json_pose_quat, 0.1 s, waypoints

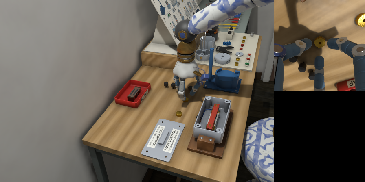R 452 -22 35, 0 0 -100, 87 50 0, 32, tips 0 -23 147, 21 12 146, -21 12 146. Base. Camera 235 748 638, 39 -71 -59, -90 -42 -10
{"arm": {"position": [0.452, -0.022, 0.035], "rotation": [0.001, -0.501, -0.865, 0.000], "gripper": 0.032, "thumb": [0.000, -0.023, 0.147], "index": [0.021, 0.012, 0.146], "middle": [-0.021, 0.012, 0.146]}, "base": [0.000, 0.000, 0.000]}

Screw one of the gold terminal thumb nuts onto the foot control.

{"arm": {"position": [0.452, -0.022, 0.036], "rotation": [-0.001, -0.502, -0.865, -0.001], "gripper": 0.033, "thumb": [0.000, -0.024, 0.147], "index": [0.021, 0.012, 0.147], "middle": [-0.022, 0.012, 0.147]}}
